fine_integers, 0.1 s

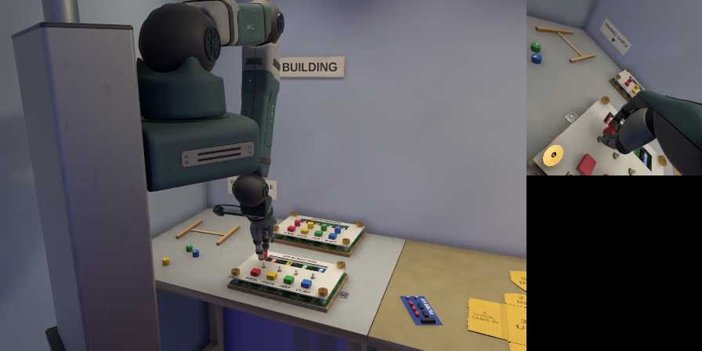R 363 223 73, 1 1 -100, 83 56 1, 4, tips 15 33 124, 16 62 125, 6 44 63. Base. Camera -223 -601 550, 56 79 -26, 81 -58 -1
36343,22270,7299,14806,27694,140,446,1546,3332,12404,1600,6167,12519,644,4390,6295,0,0,0

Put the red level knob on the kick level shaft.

36232,21816,6927,14856,27628,7,0,1636,4464,12081,1749,5033,12177,639,4393,6285,1,0,0
